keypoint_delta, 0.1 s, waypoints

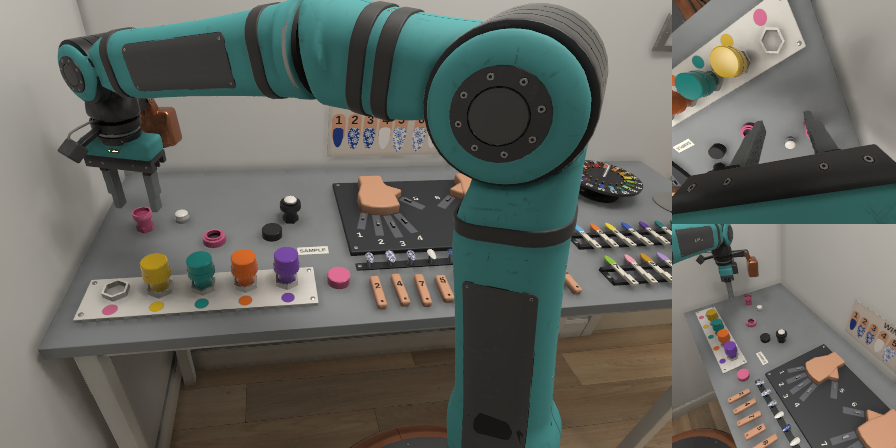R -319 410 607, 0 100 0, -99 0 13, 54. Camera 527, 3 59 81, 100 -5 0

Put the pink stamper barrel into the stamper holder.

R468525564498501526500501478
